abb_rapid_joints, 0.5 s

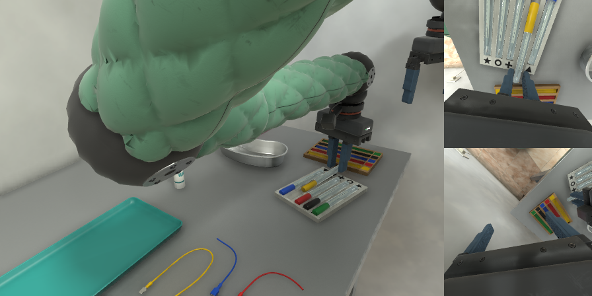R joints 15 25 -28 115 32 -114 38, 613 -183 179, 0 0 -100, 0 100 0, 110. L joints 40 27 -73 95 45 -87 -10, 639 19 34, -1 3 -100, 96 28 0, 19. Torso joints 931. Camera 132 458 405, 85 -27 -45, -33 -94 -6
T_ROB_R: MoveAbsJ [15.5,24.6,-28.2,115.0,31.6,-114.5,38.3], vmax, fine, tool0;
T_ROB_R: g_MoveTo 110.0;
T_ROB_L: MoveAbsJ [39.8,26.6,-73.2,95.4,45.4,-86.7,-9.8], vmax, fine, tool0;
T_ROB_L: g_MoveTo 19.1;
Set_torso [930.6];

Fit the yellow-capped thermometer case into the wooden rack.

T_ROB_L: MoveAbsJ [41.0,27.8,-75.5,95.6,45.0,-94.4,-9.0], vmax, fine, tool0;
